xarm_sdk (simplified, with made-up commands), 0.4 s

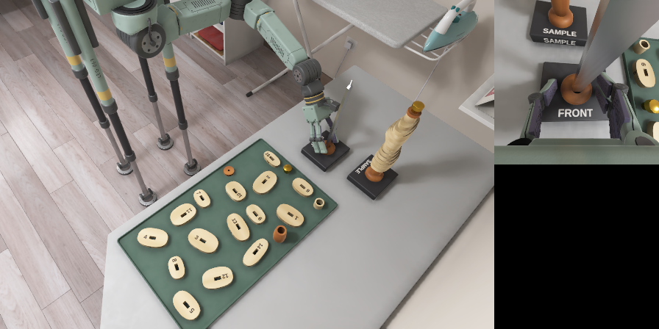R 772 310 48, 66 -10 -74, 0 -99 13, 68. Base. Camera 1085 -377 937, -40 40 -83, 67 74 4
arm.set_servo_cartesian([771.5, 309.8, 47.7, 169.8, -40.8, 6.8])
arm.set_gripper_position(482)
base.move(0.0, 0.0, 0.0)

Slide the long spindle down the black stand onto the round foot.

arm.set_servo_cartesian([722.2, 289.3, 69.3, 170.5, -41.0, 5.4])
base.move(-0.1, 0.0, 0.0)
